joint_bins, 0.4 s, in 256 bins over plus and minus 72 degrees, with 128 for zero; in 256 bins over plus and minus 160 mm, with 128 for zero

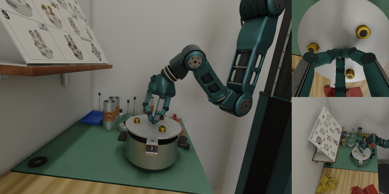R joints -23 -1 133 -31 -92 -145, 407 66 148, 15 0 -99, -91 40 -14, 2, tips 0 -9 152, 8 4 152, -9 5 152. Torso joints 726. Base. Camera 430 569 341, 2 -97 -22, -100 -4 7

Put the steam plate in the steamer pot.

128 127 126 128 130 129 13 128 128 128 128 128 128 128 128 128 128 128 128 128
